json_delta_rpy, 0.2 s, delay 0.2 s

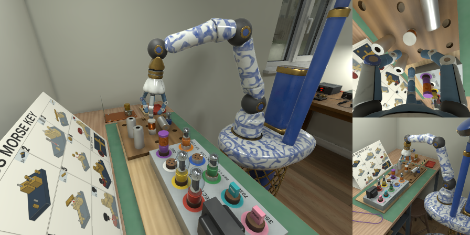R 551 -84 153, 12 -2 -99, -58 81 -9, 47, tips 0 -32 147, 27 16 147, -27 16 147. Base. Camera 704 531 434, -36 -83 -44, -92 39 1

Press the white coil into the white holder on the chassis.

{"arm": {"position": {"x": -0.7, "y": -7.1, "z": -8.3}, "rotation": {"roll": 0.1, "pitch": 0.9, "yaw": 0.9}}}
